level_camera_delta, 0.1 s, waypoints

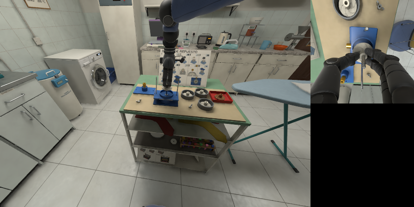R 77 316 600, 1 100 -1, -15 -1 -99, 10, tips 0 -17 176, 15 15 178, -15 15 178. Base. Camera 464, 0 63 78, 100 0 0

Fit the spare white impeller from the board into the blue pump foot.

R500545500500499501490t500509497i500492497m500494498 B500500500
